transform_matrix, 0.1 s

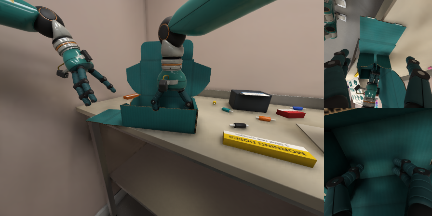R 531 138 21, 12 2 -99, -7 100 2, 65, tips 0 -42 145, 12 41 146, -12 40 146. L 460 365 88, 21 -46 -86, 94 35 4, 126, tips 0 75 145, 12 -74 147, -12 -74 147. Base. Head 22 19. Camera 190 34 160, 88 35 -32, 37 -93 0
right matrix: -0.991 -0.065 0.119 0.531 -0.063 0.998 0.025 0.138 -0.121 0.017 -0.993 0.021; gripper: 0.065; thumb: 0.000 -0.042 0.145; index: 0.012 0.041 0.146; middle: -0.012 0.040 0.146
left matrix: -0.281 0.937 0.208 0.460 0.818 0.347 -0.459 0.365 -0.503 0.042 -0.864 0.088; gripper: 0.126; thumb: 0.000 0.075 0.145; index: 0.012 -0.074 0.147; middle: -0.012 -0.074 0.147
base: 0.000 0.000 0.000
head: 0.382 0.325

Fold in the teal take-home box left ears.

right matrix: -0.991 -0.069 0.118 0.530 -0.068 0.998 0.015 0.139 -0.118 0.007 -0.993 0.017; gripper: 0.066; thumb: 0.000 -0.040 0.145; index: 0.012 0.043 0.147; middle: -0.012 0.038 0.146
left matrix: -0.284 0.935 0.210 0.460 0.816 0.351 -0.458 0.366 -0.503 0.041 -0.864 0.088; thumb: 0.000 0.073 0.145; index: 0.012 -0.072 0.147; middle: -0.012 -0.072 0.147
head: 0.379 0.325
